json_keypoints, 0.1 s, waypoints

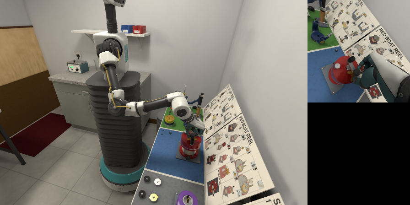R 509 -413 170, -1 -1 -100, 94 33 -1, 16, tips 14 25 125, 15 69 125, 6 43 72, -10 40 64, -22 39 57. Base. Camera 334 -1015 712, -6 86 -51, 100 8 2
{"arm": {"points": [510.0, -411.4, 289.9, 492.0, -418.8, 170.1, 525.9, -406.8, 169.7], "thumb": [14.3, 24.8, 124.6], "index": [15.1, 68.5, 125.5], "middle": [6.3, 43.1, 72.4], "ring": [-9.7, 39.8, 63.7], "little": [-21.7, 39.2, 56.9]}, "base": [0.0, 0.0, 0.000]}

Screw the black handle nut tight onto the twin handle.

{"arm": {"points": [511.6, -412.3, 291.9, 500.8, -427.1, 172.0, 521.2, -398.2, 171.8], "thumb": [14.0, 24.6, 124.7], "index": [14.9, 68.3, 125.5], "middle": [6.3, 43.1, 74.4], "ring": [-9.8, 39.7, 63.9], "little": [-21.6, 39.2, 59.6]}}
